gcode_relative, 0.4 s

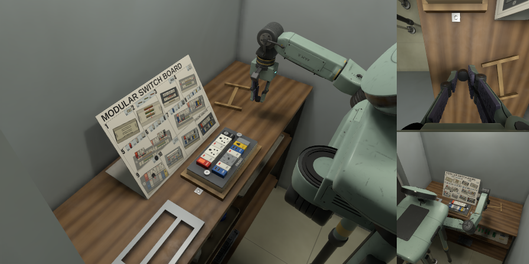R 552 -375 911, 0 -1 -100, 100 0 0, 22. Base. Camera 235 497 1566, 41 -60 -69, -82 -57 1

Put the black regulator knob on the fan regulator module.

G91 G1 X-15.5 Y91.1 Z-0.4 A0.0 B0.0 C0.0 S12.0
